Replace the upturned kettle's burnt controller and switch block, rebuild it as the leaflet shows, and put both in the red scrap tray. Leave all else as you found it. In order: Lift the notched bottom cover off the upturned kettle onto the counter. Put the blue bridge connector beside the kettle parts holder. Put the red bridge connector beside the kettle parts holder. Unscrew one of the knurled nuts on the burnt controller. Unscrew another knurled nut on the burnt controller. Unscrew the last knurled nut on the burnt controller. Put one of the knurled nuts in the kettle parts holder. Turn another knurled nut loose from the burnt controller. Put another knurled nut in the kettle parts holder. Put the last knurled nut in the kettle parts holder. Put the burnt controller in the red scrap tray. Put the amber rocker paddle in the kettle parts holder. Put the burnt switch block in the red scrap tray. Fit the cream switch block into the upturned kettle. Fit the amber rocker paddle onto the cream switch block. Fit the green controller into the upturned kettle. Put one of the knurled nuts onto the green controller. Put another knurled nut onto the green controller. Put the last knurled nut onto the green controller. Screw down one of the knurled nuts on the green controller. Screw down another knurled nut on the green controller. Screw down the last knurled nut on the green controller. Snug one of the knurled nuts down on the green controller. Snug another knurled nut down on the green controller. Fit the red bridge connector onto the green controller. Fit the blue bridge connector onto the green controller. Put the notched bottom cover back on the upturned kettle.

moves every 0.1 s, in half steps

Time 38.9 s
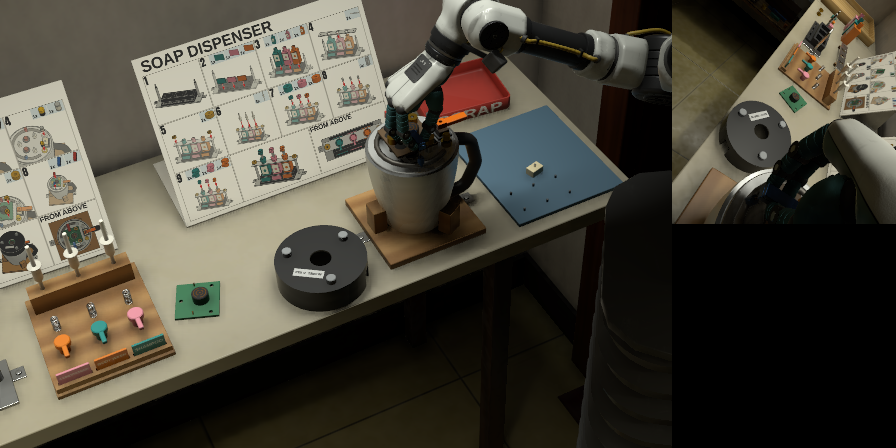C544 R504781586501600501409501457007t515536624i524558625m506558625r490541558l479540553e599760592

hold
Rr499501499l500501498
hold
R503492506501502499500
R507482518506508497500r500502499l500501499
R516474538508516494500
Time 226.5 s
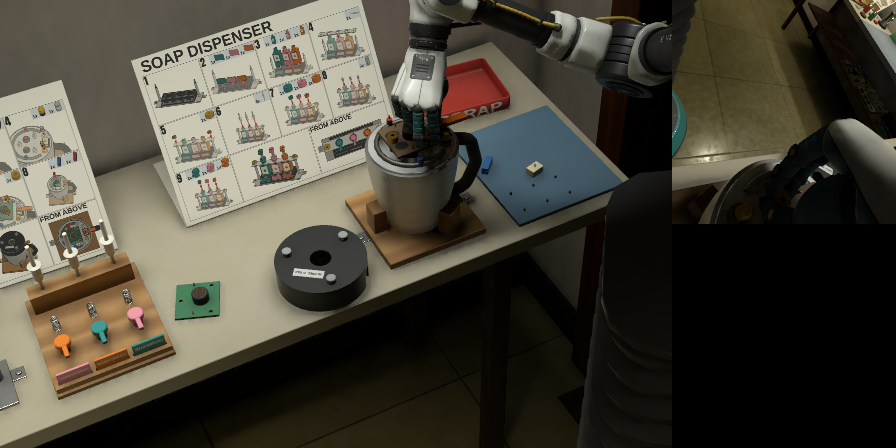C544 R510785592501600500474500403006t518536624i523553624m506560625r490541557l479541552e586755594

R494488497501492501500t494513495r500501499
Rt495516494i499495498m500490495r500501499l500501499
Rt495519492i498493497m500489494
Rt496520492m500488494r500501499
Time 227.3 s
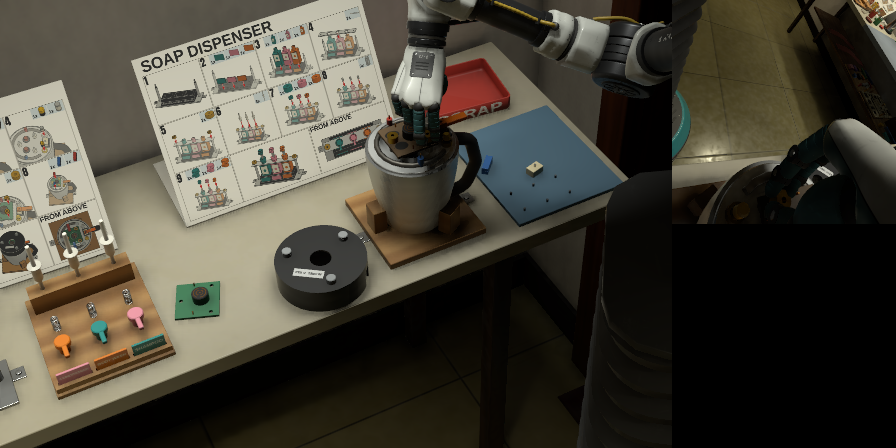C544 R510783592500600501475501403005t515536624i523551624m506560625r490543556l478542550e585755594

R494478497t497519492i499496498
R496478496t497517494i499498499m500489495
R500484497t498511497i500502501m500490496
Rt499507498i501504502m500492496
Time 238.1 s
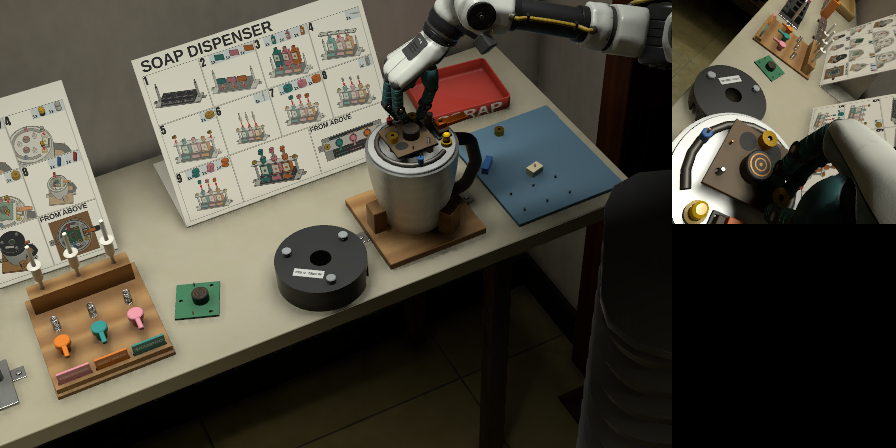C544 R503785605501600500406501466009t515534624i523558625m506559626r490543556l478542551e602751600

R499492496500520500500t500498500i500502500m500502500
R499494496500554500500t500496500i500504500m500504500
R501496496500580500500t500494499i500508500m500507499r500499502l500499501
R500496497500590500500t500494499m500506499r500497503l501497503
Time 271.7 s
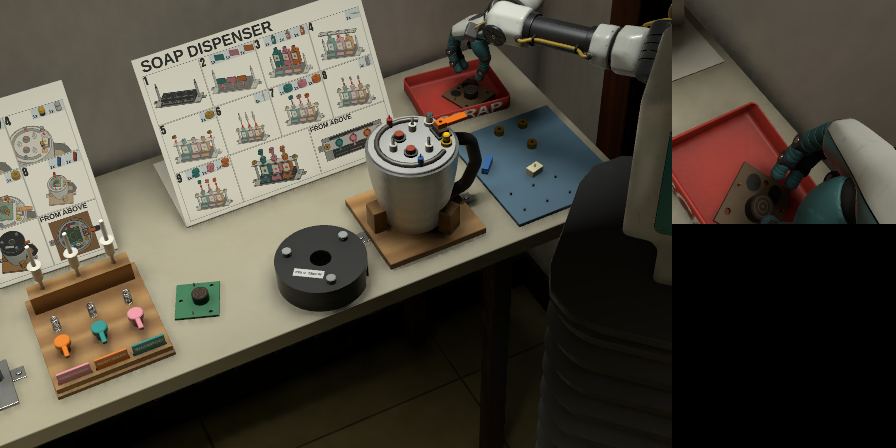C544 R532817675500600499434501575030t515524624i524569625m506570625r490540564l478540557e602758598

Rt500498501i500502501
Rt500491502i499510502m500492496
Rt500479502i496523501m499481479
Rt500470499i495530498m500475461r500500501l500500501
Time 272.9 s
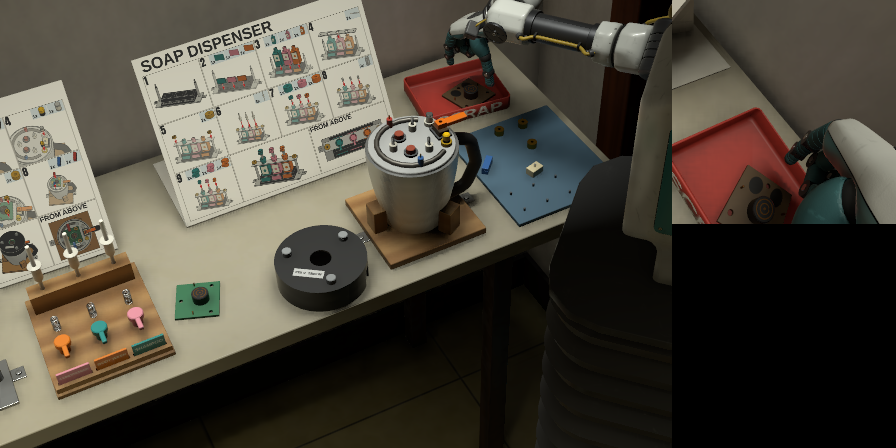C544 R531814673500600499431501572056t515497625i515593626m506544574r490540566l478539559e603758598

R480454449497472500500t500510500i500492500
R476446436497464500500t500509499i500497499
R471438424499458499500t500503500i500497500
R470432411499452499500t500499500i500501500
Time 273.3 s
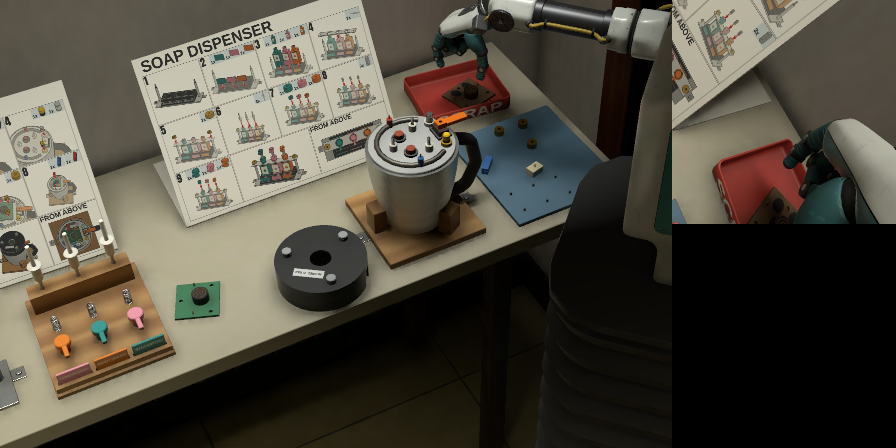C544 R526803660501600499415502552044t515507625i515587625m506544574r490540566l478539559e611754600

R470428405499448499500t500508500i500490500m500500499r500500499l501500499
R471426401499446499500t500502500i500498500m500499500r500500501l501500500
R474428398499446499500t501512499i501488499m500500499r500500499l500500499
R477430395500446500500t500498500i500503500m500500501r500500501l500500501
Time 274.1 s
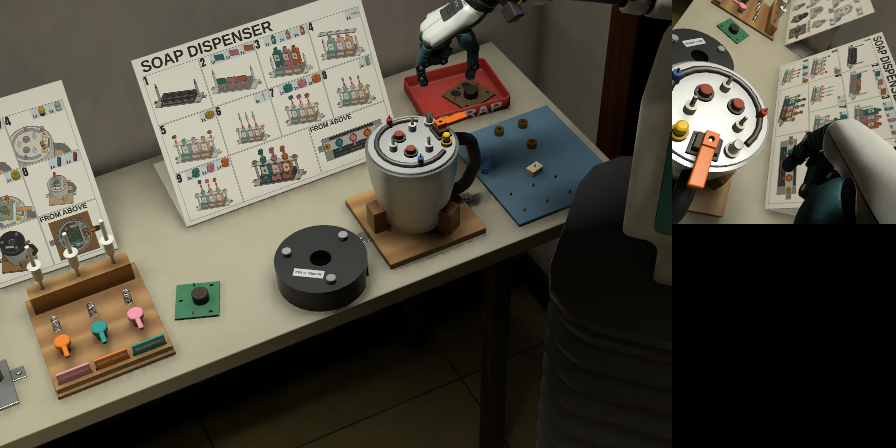C544 R518779621501600502402501483040t515509625i515585626m506544575r490540566l479539560e618740608

R495478419500462503500
R501492431497466503500
R503504441496474501500
R503514455496480501500
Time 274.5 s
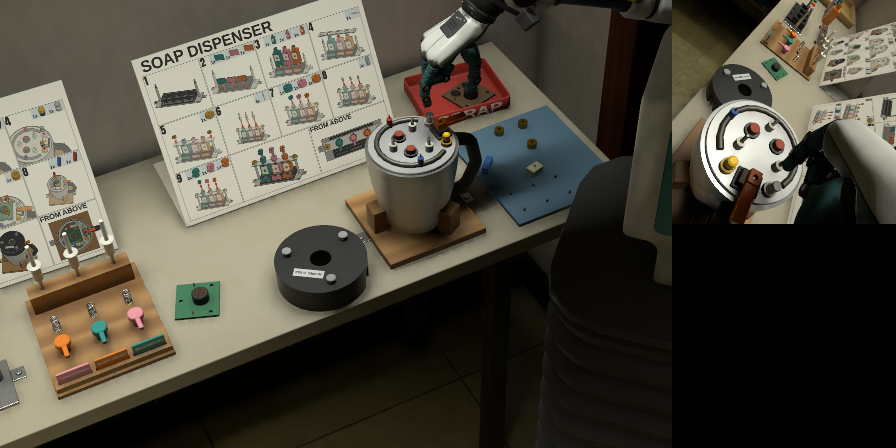C544 R518778607499600501408500462041t515508625i515585626m506544575r490540566l479539560e618742607

R501520467497488500500
R501516482497494500500
hold
hold
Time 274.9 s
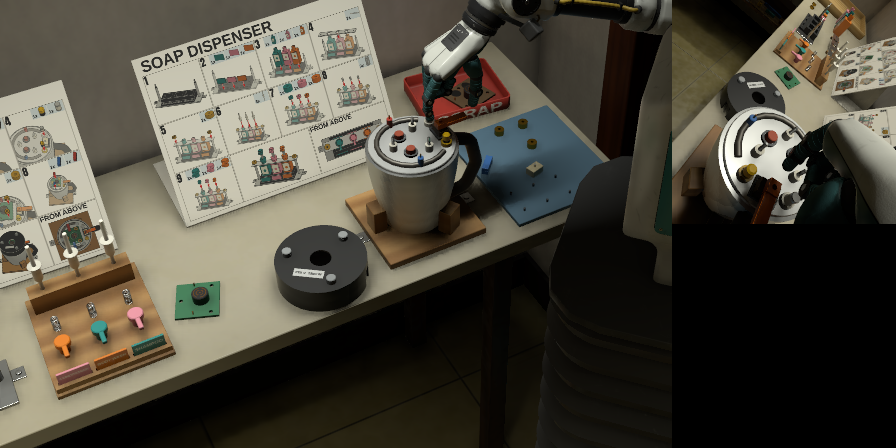C544 R519781604499600499409499458041t515508625i515585626m506544575r490540566l479539560e618746605

hold
R496510499501500499500
R496522499
R496524499
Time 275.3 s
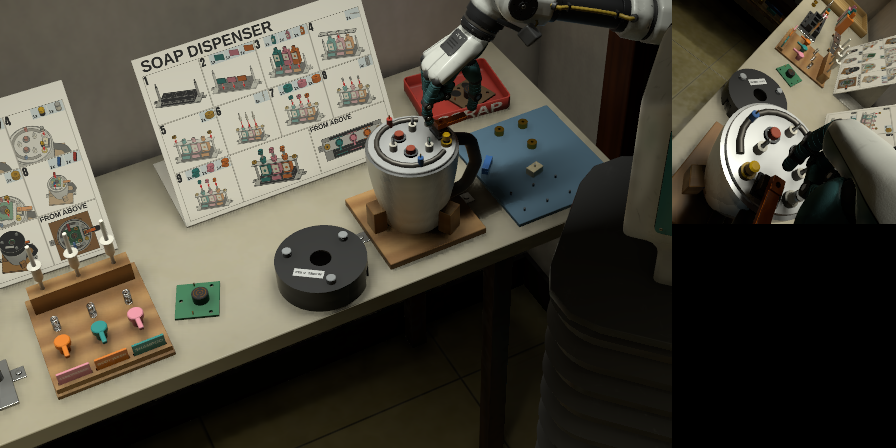C544 R518784604499600500409499458041t515508625i515585626m506544575r490540566l479539560e617749603

R499520499
R499512499
R500506497t500505500i500495500
Rt500511500i500489500
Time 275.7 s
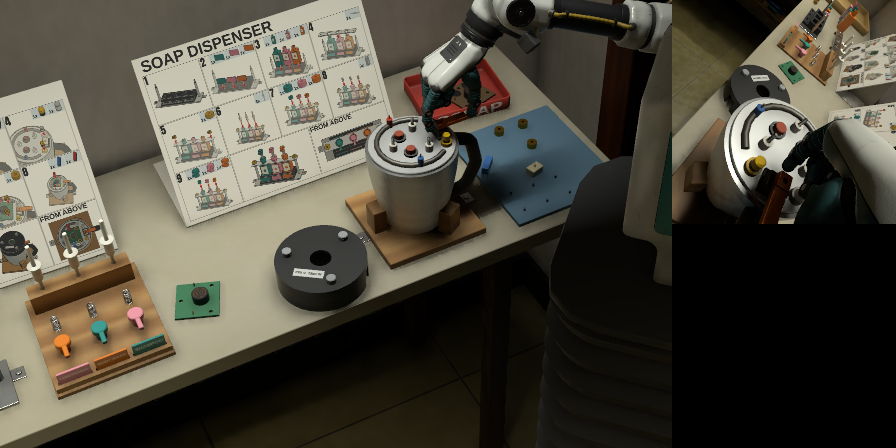C544 R518787605499600500409499458038t515510625i515583626m506544575r490540566l479539560e616752601

Rt500511500i500489500
Rt500501500i500492500
R497498497t500504499i501495499m500500499r500500499l500500499
Rt501511498i502489498m500500497r500500497l501500497
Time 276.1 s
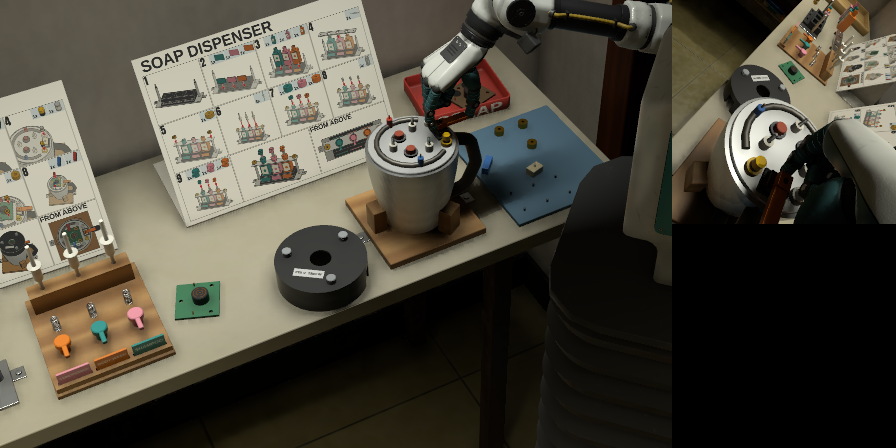C544 R518787604499600500409499458033t515512624i515578626m506544574r490540566l479539559e616752601

Rt501518497i502485497
R500494497m500500497r500500497
R500490497t501520497i501483497m500500497r500500497l501500497
R499486496m500500497r500500497
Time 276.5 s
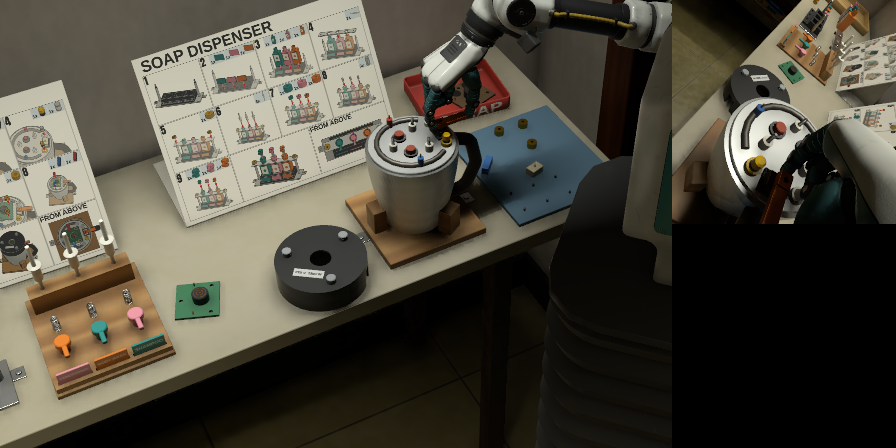C544 R518786605499600500409499458032t515514624i515577625m506544570r490540562l479539556e616751601

R497480497t501519498m500500497r500500497
R499476499i502482497m500500497r500500497l500500498
R499472499
R500480497m500500497r500501497l500501498
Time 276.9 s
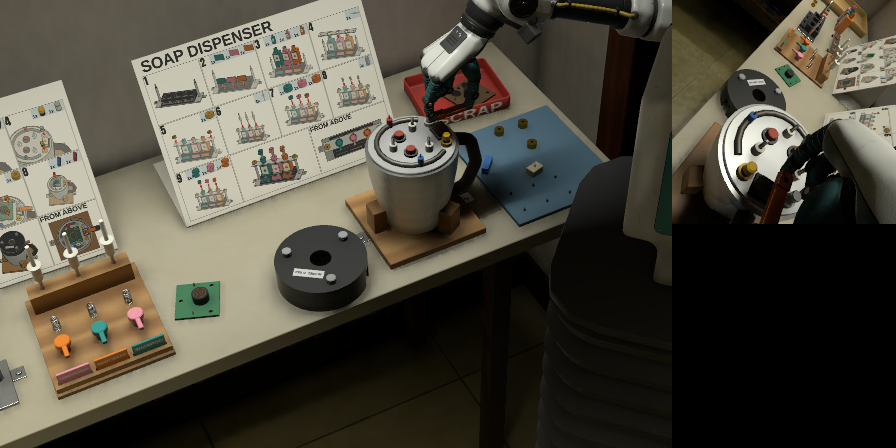C544 R518782605499600500409499458031t515514625i515577625m506544567r490540559l479539553e617748604

R500490497
Rm500500497l500501499
hold
R497498497m500501498r499501499l500501499
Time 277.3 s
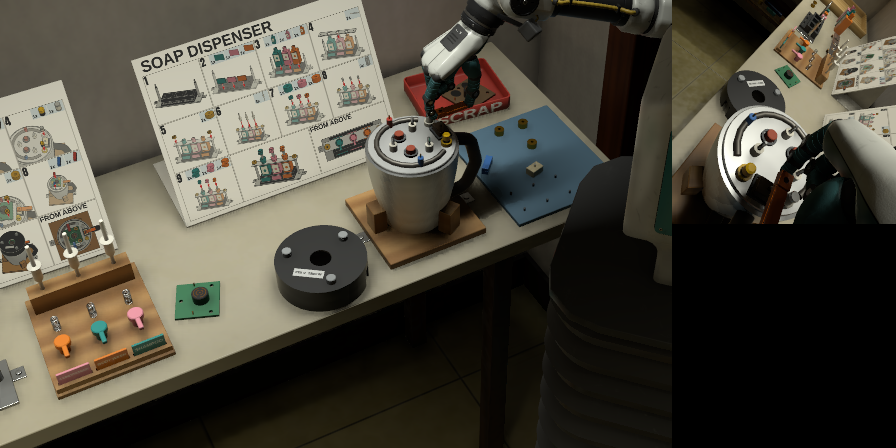C544 R518781605499600500409499458031t515514625i515577625m506544564r491541557l479540552e617747604

hold
hold
R506484508506516494500r500501499l500501499
R513472521510534490500
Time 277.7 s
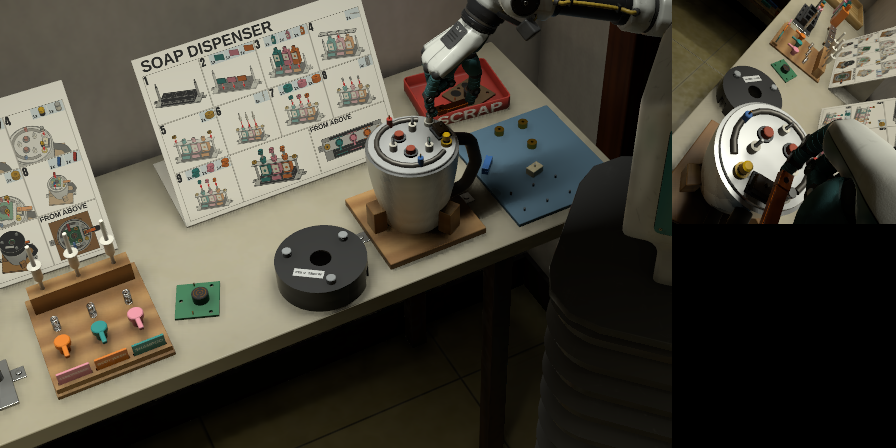C544 R519780606502600502406503465032t515514625i515578625m506545563r490542556l478542551e617746605

R520476531513548487500
R524488532513558487500
R531504531511564489500
R535516527508566491500
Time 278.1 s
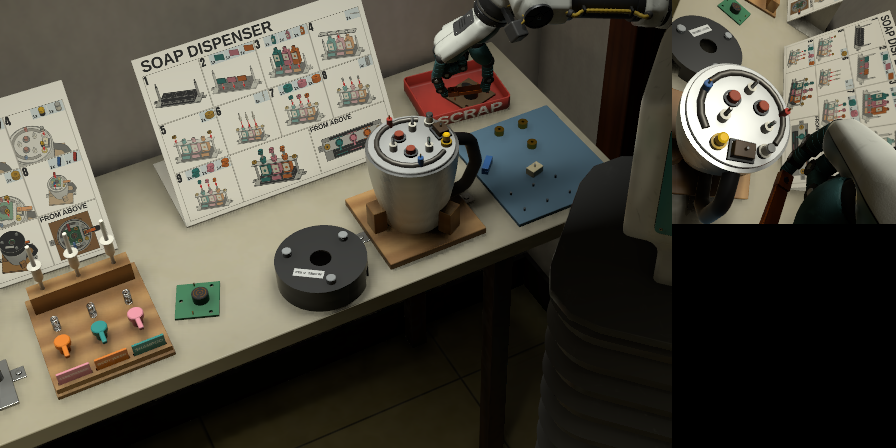C544 R525779613512599507401512505032t515514625i515577625m506545563r490542556l478542551e622742606

R541530521506566494500
R544538518504566499500
R550544512503568500500
R555548510503566503500
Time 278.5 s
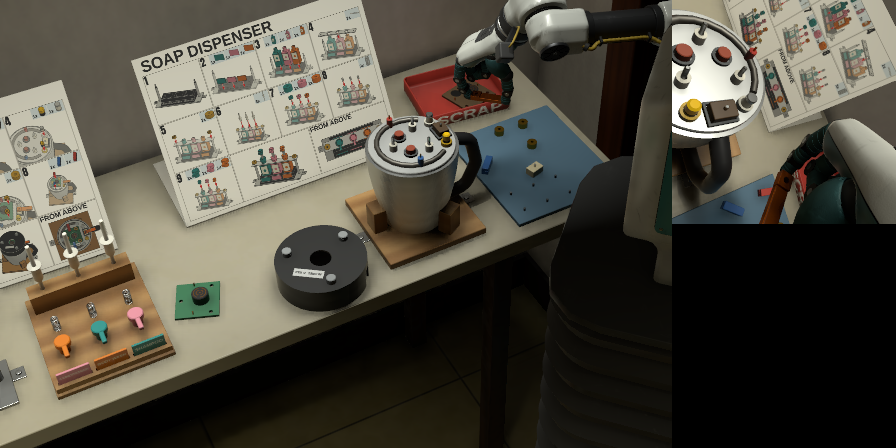C544 R535787617515599502414512550032t515514625i515578625m506545563r490542556l478542551e628744602

R562554508503566503500
R568556505504566504500
R574560502503568506500
R581564501504568507500
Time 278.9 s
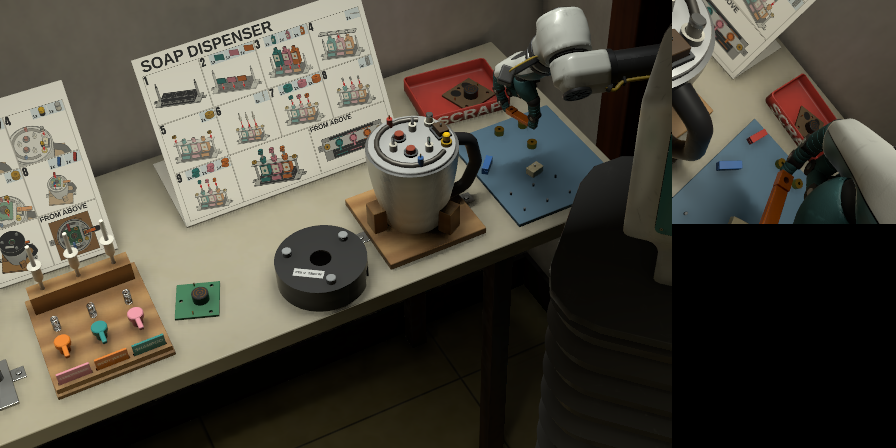C544 R550799618511599498446508584032t515514625i515577625m506545563r490542556l478542551e638749593

R586566501504564507500
R589566498506562508500
R586566498506558508500
R579564497504550507500
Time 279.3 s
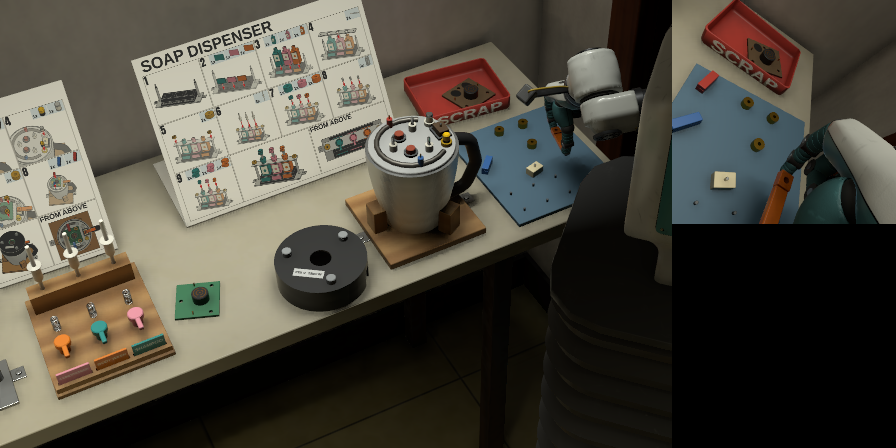C544 R568813618503600498485502599032t515514625i515577625m506545563r490542556l478542551e647752580

R568560497504542504500
R555556495504534504500
R540552497504524504500
R525548497504516501500
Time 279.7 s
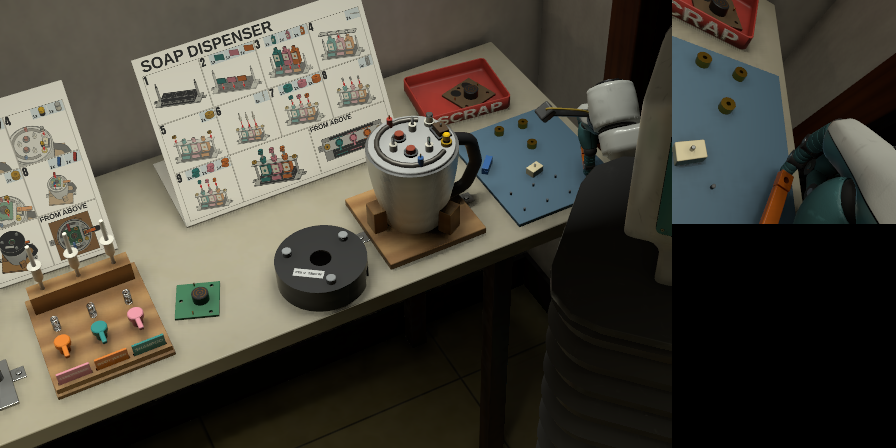C544 R578825618500600500507500600032t515514625i515577625m506545563r490542556l478542551e651755569

R513540499
R501532499
R497518500500500500500
Rt500514498i501486498r500501500
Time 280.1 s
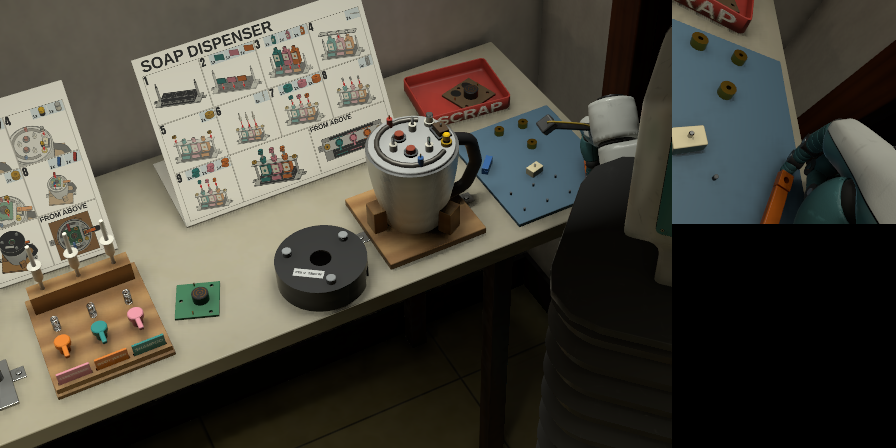C544 R579830618500600501509499600032t514514625i515578625m506545563r490542556l478542551e649760564

R499500499t501505500i500495500
R499498499t501499500i500501500r500499500
R499496499t501496500i501503500r500499500
Rt500495500i500504500
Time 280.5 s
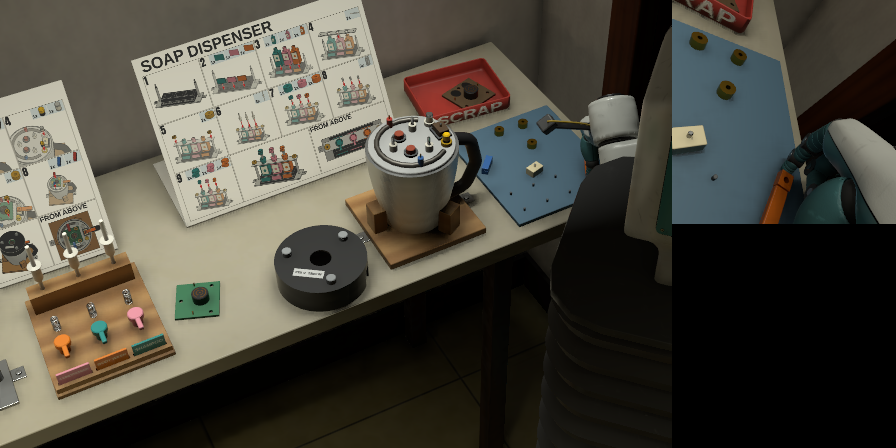C544 R579830618500600501509499600036t515512625i515580625m506545563r490542556l478542551e650759564

R499496499t500494500i500506500m500499505r500499504l500498503
Rt500497500m500498507l500499503
Rm500499509r500499507l501498506
Rm500500506l501499503
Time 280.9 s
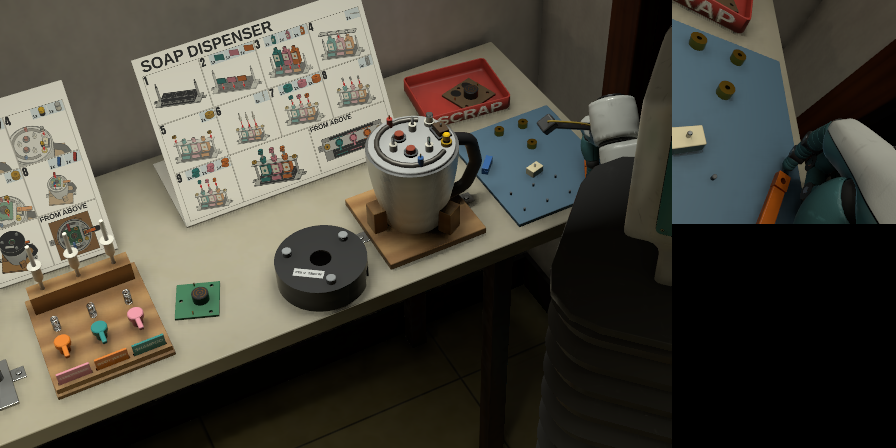C544 R580830618500600501509499600041t515508625i515586625m506543571r490540562l479540555e650759564

Rm500501504r500500504l500500502
R499486499l500500502
R499464499r500500502
R496460499m500500501r500500502
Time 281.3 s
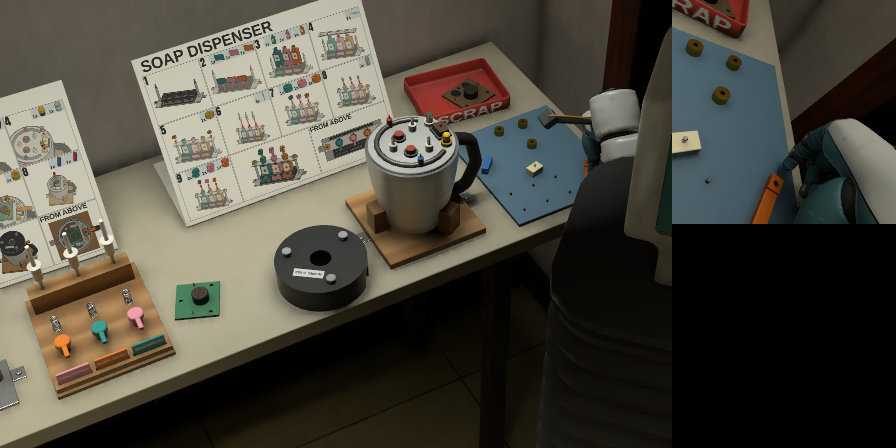C544 R580826618500600501509499600042t515508625i515586625m506544574r490540565l479539558e651757566

R496476499l500500502
hold
hold
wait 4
R496498499
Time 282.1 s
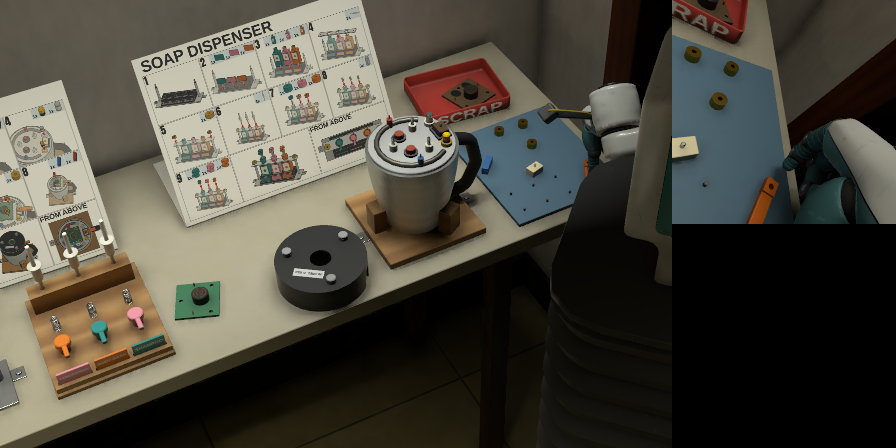C544 R580824618500600501509499600042t515508625i515586625m506544574r490540566l478540559e652755568

hold
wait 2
Rm500500501
Rt500496501i502506501m499501512
Rt500488500i505513500m498514534
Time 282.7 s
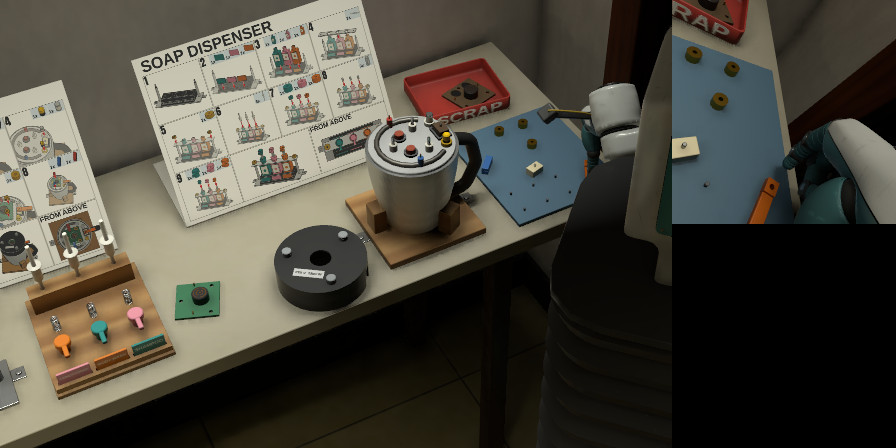C544 R579824618500600501509499600046t515506625i516589626m506543581r490540566l478540559e652756568

Rt500483499i506516499m499537546
Rt500485498i507513498m501557537
Rt500491498i505508499m502549518
Rm502530503
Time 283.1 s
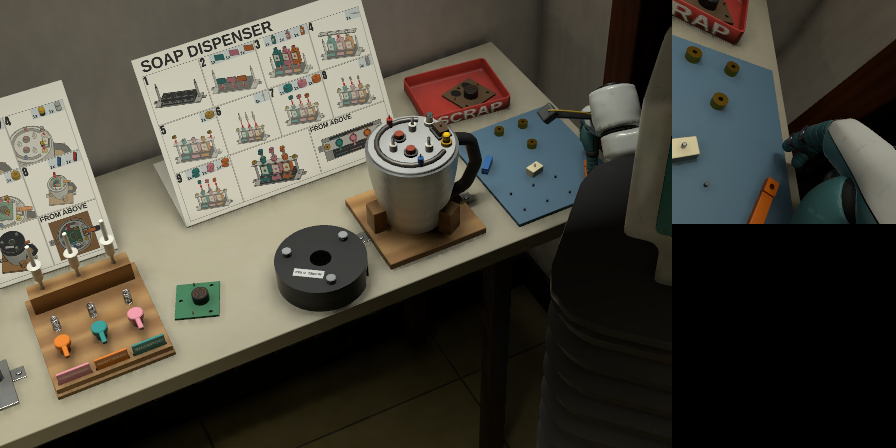C544 R579824618500600501509499600096t515489623i524605624m506600626r490540566l478540559e652756568

hold
hold
hold
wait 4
R483484500499492499500t500516501i500486501m500489500
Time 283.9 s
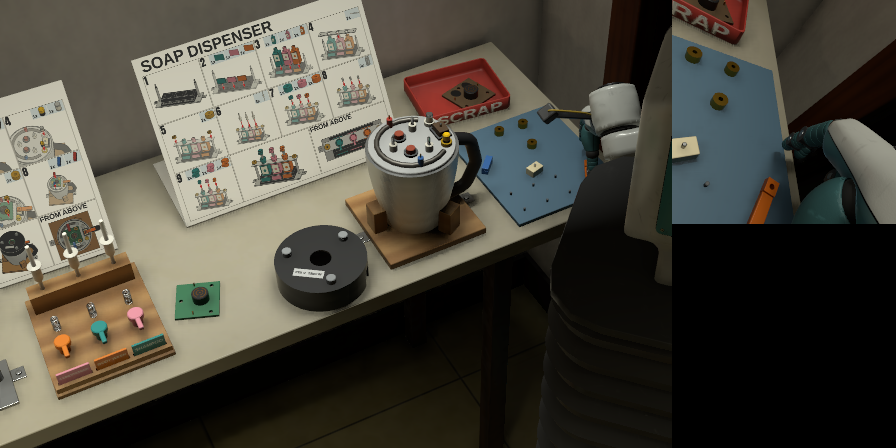C544 R579824618500600501509499600096t515488623i524606624m507606625r490540566l478540559e652756568

R465468502497484497500t500517501i500485501m500488500
R445454502496472496500t500515501i500487500m500488500
R431448499494464494500t500512500i500489500m500488500
R415438500494452494500t500514500i500488500m500488500
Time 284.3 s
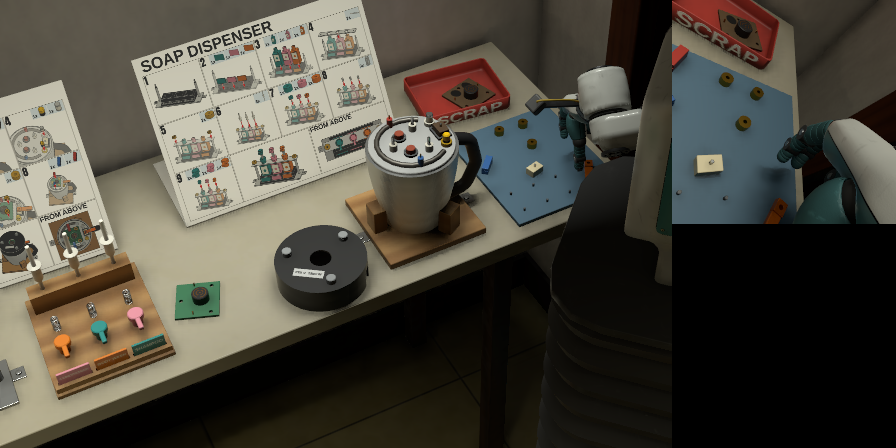C544 R570817618503600498492502600069t515506624i524589625m506592625r490540566l478540559e649755575

R405432499494444492500t500513500i500488500m500488500
R401426498496438490500t500511500i500488500m500488500
R401424495497436492500t500509500i500488500m500488500
R408426493497434492500t500507500i500495500m500488500
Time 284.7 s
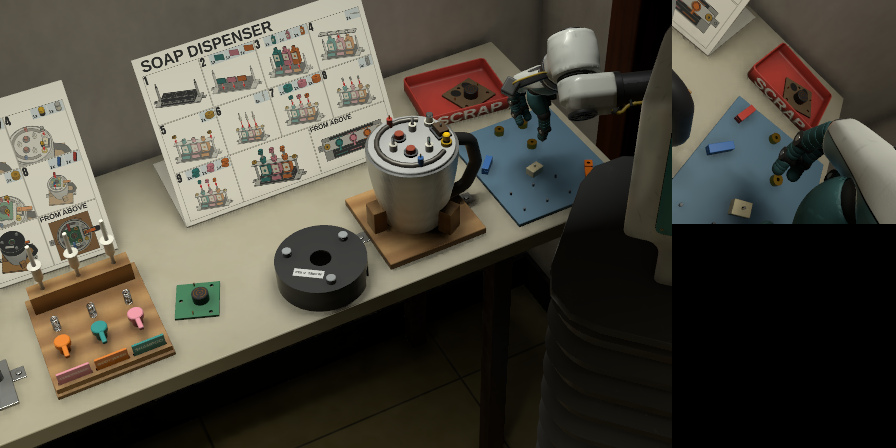C544 R552803618510600498452507588038t515521624i524573626m506576625r490540566l478540559e639755585

R414430491497432492500t500502500i500495500m500495500
R421436489497432494500t500502500m500496500
R426438486499432496500t500503499i499496499m500498499
R435444483499434496500t500502500i500499500m500498500
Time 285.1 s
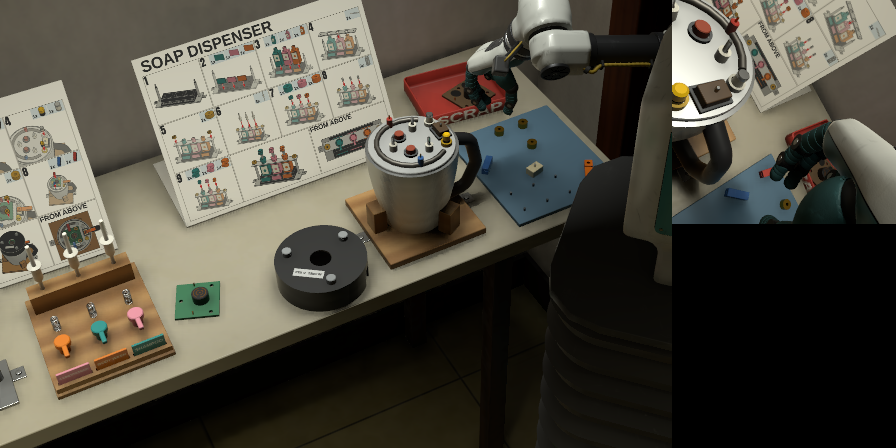C544 R536789616515599502418511556029t515525624i524568625m506569625r490540566l478540559e628752595

R438448481497434497500t500505499i499497499m500497499r500500499
R445456476497432500500t500499500i500501500m500501500r499500500
R449464472497432503500t500499500i500501500m500500501
R453476468494434506500m500501501r500500501
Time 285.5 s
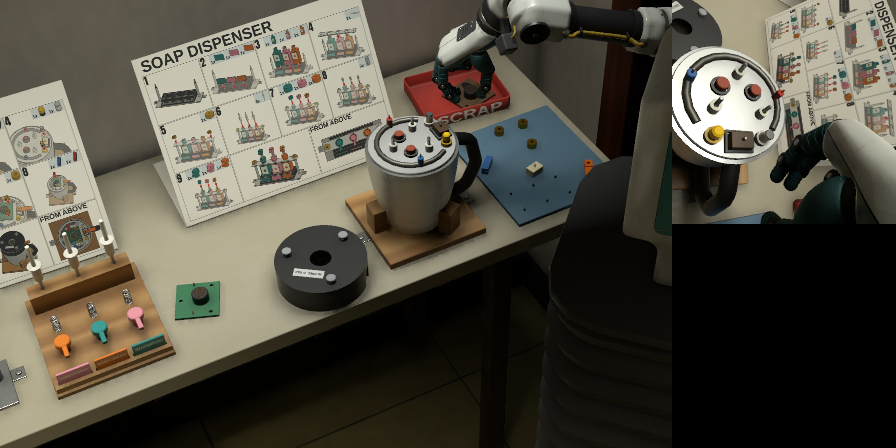C544 R525780612514599508401513511026t515527624i523567625m506568625r490540566l478540559e619752600

R455486463490436507500
R459498462487440510500
R464508462487446513500
R474516469489460511500
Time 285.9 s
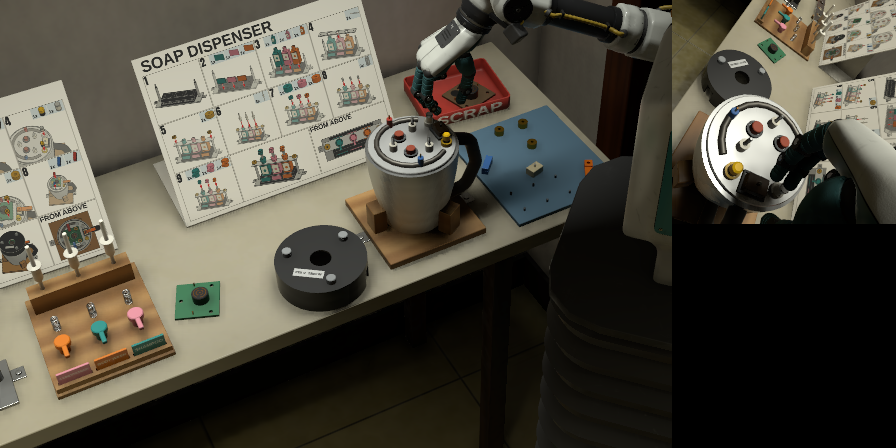C544 R517779606506600505404507474027t515526624i524568625m506568626r490540566l478540559e611755599

R483518477492476509500
R491512489496490504500
R497504494499496501500
hold
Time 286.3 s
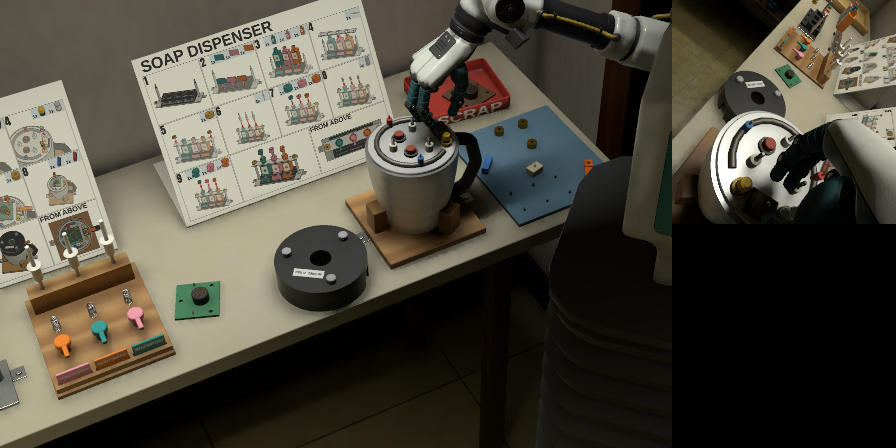C544 R514783602501600500409501458027t515526624i524568625m506568626r490540566l478540559e609758597

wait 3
R500498497
hold
hold
R501510499
R503524497
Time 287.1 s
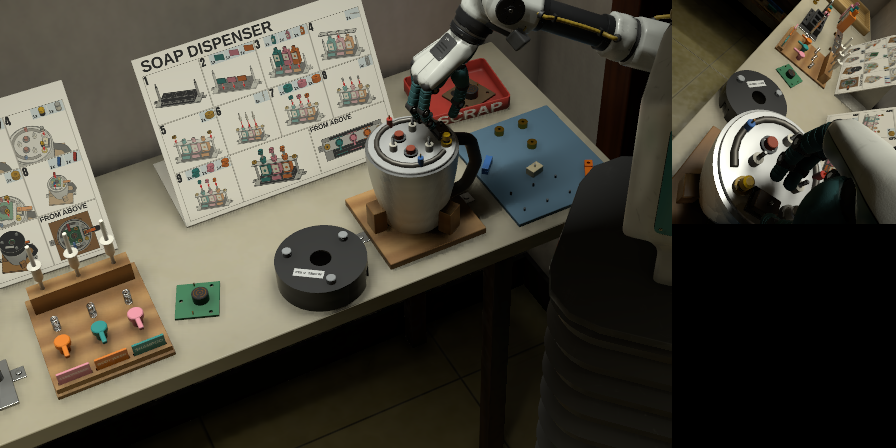C544 R515785602501600500409501458027t515526624i524568625m506568626r490540566l478540559e609758597

R503528497
R500522497
R499514499
R499508499t500504500i500496500m500494499
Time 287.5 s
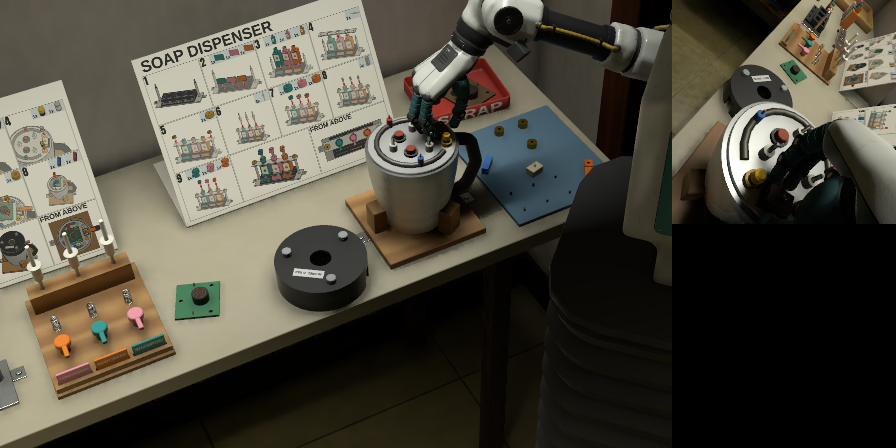C544 R515789602501600500409501458027t515526624i524568625m506568626r490540566l478540559e610760594

hold
Rt500504500i500496500
Rt500504500i500501500m500501500
hold
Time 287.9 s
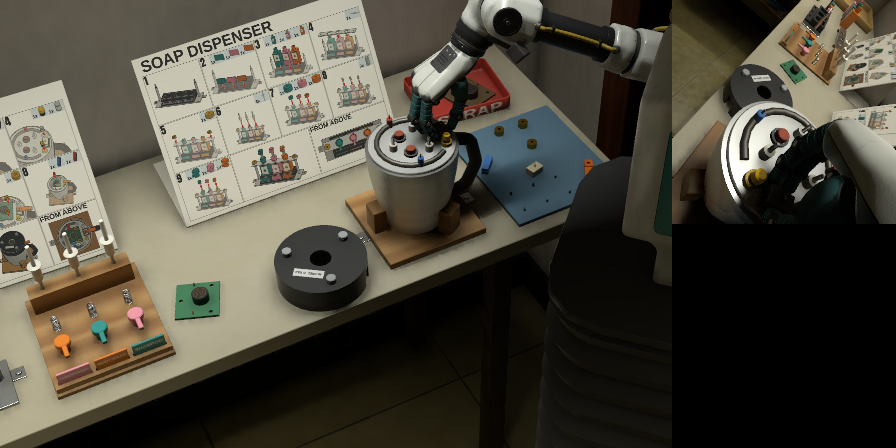C544 R515789602501600500409501458020t515531624i524566625m507566625r490540566l478540559e609760594

Rt500503500
Rt500502499i500497499m500496499r500500499
Rt500504498i499494499m499494498r500500498l501500498
Rr500500497
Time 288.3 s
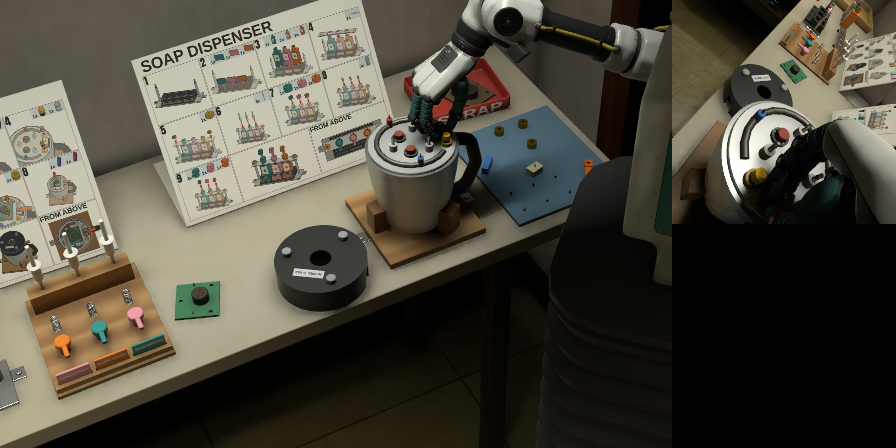C544 R515789602501600500409501458016t515533623i523564625m506564625r490540565l479540558e610760594

R500496497t500503499r500500497l500500497
R500492497t500503500i500498500m500498500r500500497l500500498
R501488499t501505499i500498499
R499484499t501506498i500497499m500497499r500501498l500501498
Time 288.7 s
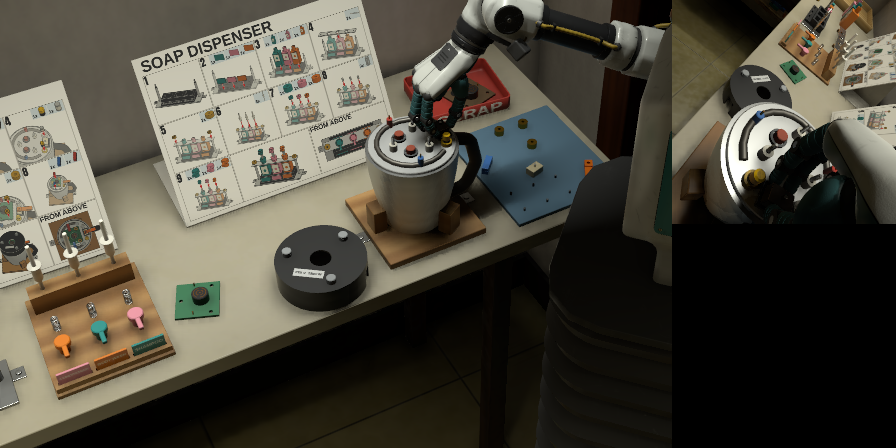C544 R515788602501600500409501458015t515534623i523563625m506564625r490540562l479540556e610760595

R499480499t501508498i500496499m500495499r500501498
R499474496t500508498i500495499m500495498r500501498l500501498
R499466496t500509498m500494498r500501498
R499460496t501511497i499494499r500501498l500500498
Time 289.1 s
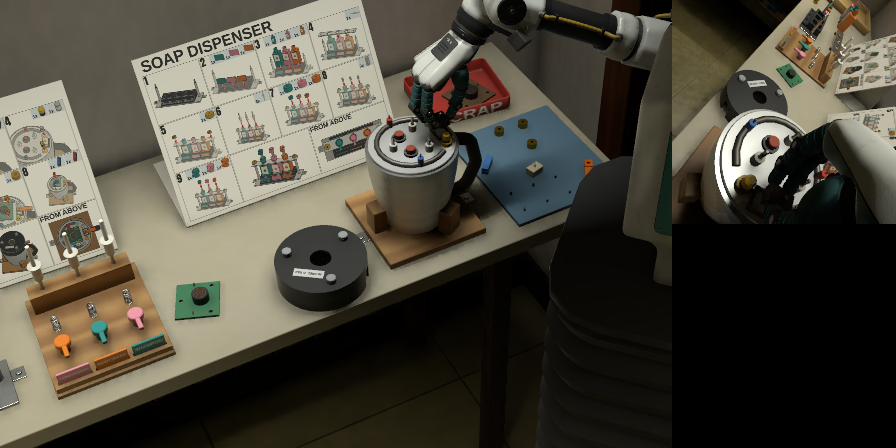C544 R515783602501600500409501458014t515534624i524563625m506563625r490542559l478541554e610757597

R499470499t501513496i499494498m500494498r500501498
Rt501514496i499493498m500493498r499501498l500501498
Rt501515495i499492497m500492497r499501498
hold
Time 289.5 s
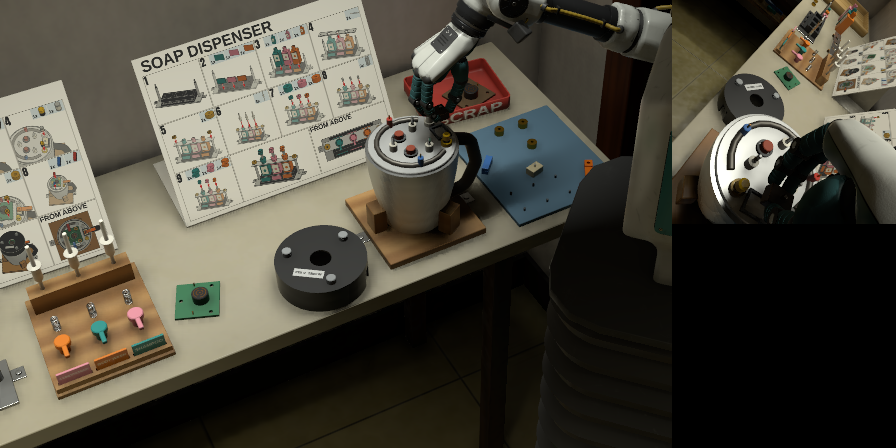C544 R515780602501600500409501458013t515534624i524562625m507563625r490543557l478542552e610755599

hold
R497484511503506500500
R496472530504514499500
R495470554506526497500
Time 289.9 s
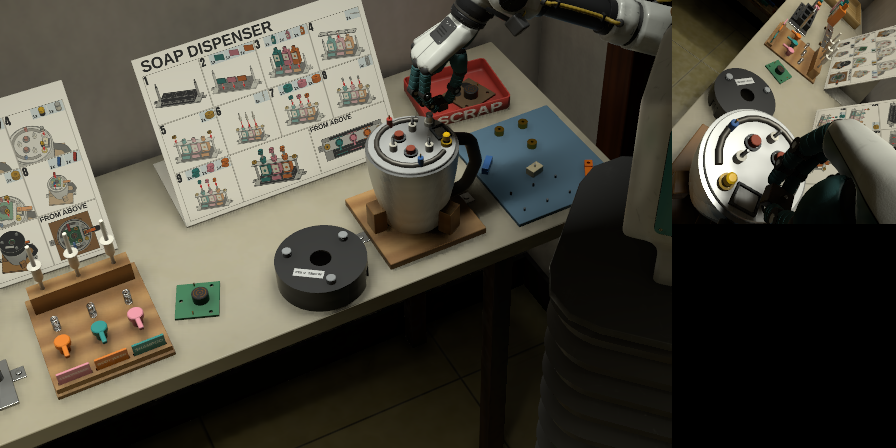C544 R515777607502600502407502464013t515534624i524562625m507563625r489543557l478542552e610753601

R493482572506538497500
R489504588503552497500
R489526596499560499500
R491546600497566500500
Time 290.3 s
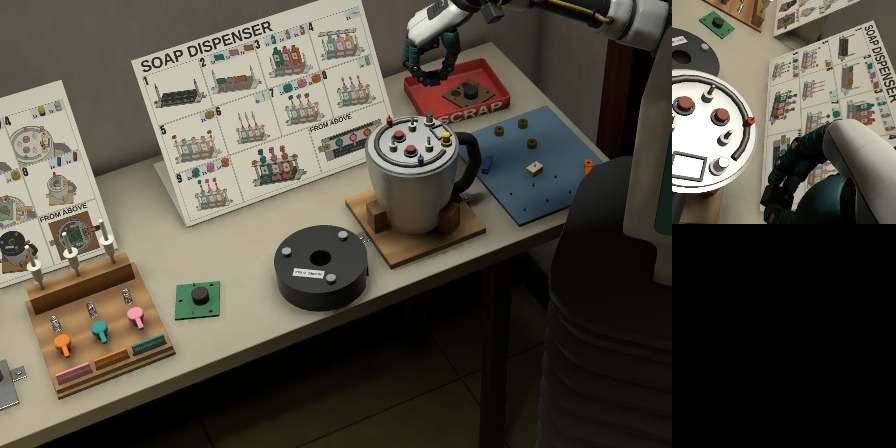C544 R513780625504600501400504500013t515534624i524562625m507563625r489543557l478542552e608752602

R493558600499566501500
R495566599497566503500
R498572596499568504500
R499576595500568503500
